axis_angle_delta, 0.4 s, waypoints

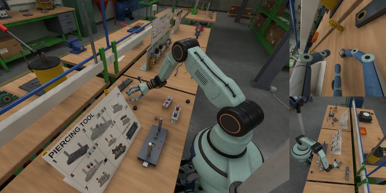R 576 -192 51, 73 57 -38, -29 -24 -93, 45, tips 0 -31 146, 27 16 147, -26 15 147. Base. Camera 212 471 704, 26 -71 -66, -93 -37 4

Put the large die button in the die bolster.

position: 2.9 2.1 -2.6; thumb: 0.0 0.0 0.0; index: 0.0 0.0 0.0; middle: 0.0 0.0 0.0
base: 0.0 0.0 0.0
